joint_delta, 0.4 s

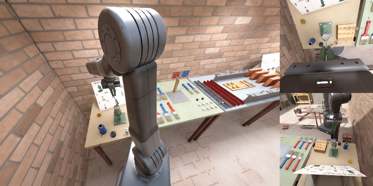R joints -53 18 92 0 70 28, 357 287 330, -1 0 -100, 42 -91 0, 5. Torso joints 487. Base. Camera -87 17 768, 74 14 -66, 19 -98 0

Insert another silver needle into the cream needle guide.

R499566569500364500495 B500500500
